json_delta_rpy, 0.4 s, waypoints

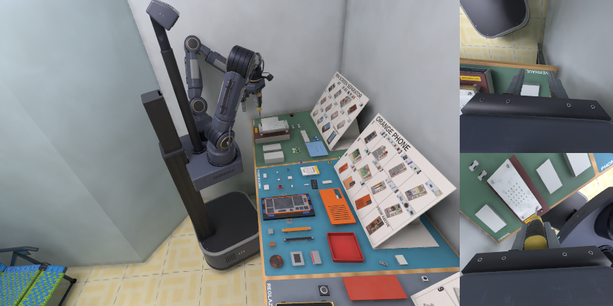R 353 -34 249, 0 0 -100, -82 -57 0, 29. L 365 222 122, 0 0 -100, 42 91 0, 44. Base. Camera -142 -1081 766, 21 79 -57, 91 -37 -19

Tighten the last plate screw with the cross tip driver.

{"right": {"position": {"x": -5.5, "y": -0.6, "z": 0.6}, "rotation": {"roll": 0.1, "pitch": 0.0, "yaw": 23.5}, "grip": 0.00}, "left": {"position": {"x": 0.2, "y": -0.4, "z": 0.2}}, "base": {"forward": -0.3, "left": -0.2, "turn_left": 0.0}}
